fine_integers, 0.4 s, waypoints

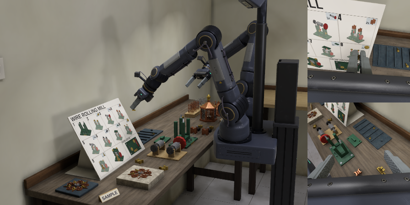R 364 -232 277, 45 65 -61, 78 -62 -9, 110. L 555 205 239, 66 -4 -75, -5 -100 1, 5. Camera -203 1873 670, 35 -91 -22, -93 -36 -2
36419,-23226,27734,-22518,-10184,-10482,11000,55545,20507,23888,29159,-650,11039,467

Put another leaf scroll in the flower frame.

36405,-23210,27745,-22519,-10194,-10496,11000,53271,27728,23557,29983,4008,11227,526
